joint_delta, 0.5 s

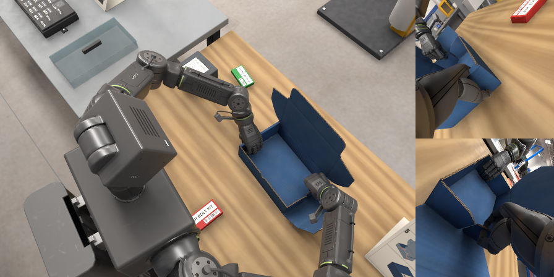R joints 55 39 -79 81 92 -43 -63, 527 -117 850, 19 -1 -98, 5 100 0, 0, tips 15 30 89, 16 42 90, 5 38 53, -8 35 47, -18 35 43. L joints 47 44 -77 88 93 -52 -62, 440 134 821, -2 3 -100, 4 100 3, 4, tips 15 -39 103, 18 -56 104, 3 -56 104, -10 -55 102, -23 -69 92. Torso joints 802. Base. Camera 84 -303 2034, 19 40 -90, 86 -51 -4

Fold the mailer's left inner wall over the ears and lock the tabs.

R495490501479508498485500t503521487i505481485m500500500r500500500l501499500 L490485499468503504479496t501483490i500510497m500504499r500502499 T498 B500500500
